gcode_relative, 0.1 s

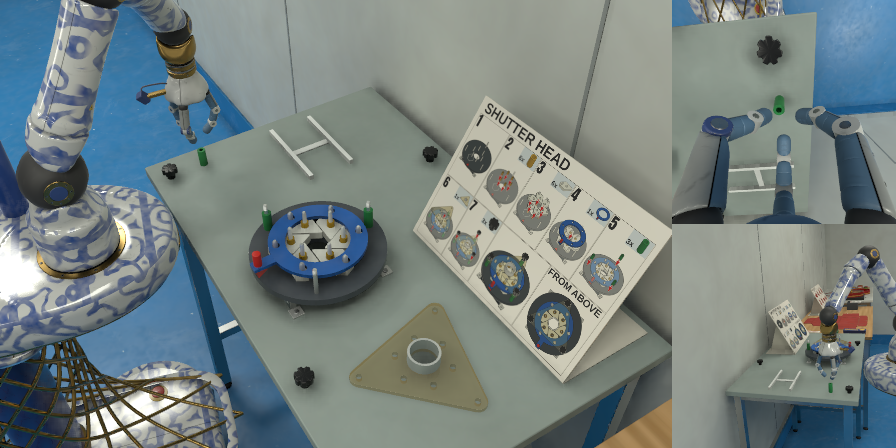R 313 284 87, 0 1 -100, 37 93 1, 32, tips 0 -24 146, 21 12 146, -21 12 146. Base. Camera 278 -1025 994, 18 70 -69, 96 -29 -4

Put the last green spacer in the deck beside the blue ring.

G91 G1 X1.0 Y-1.7 Z-6.4
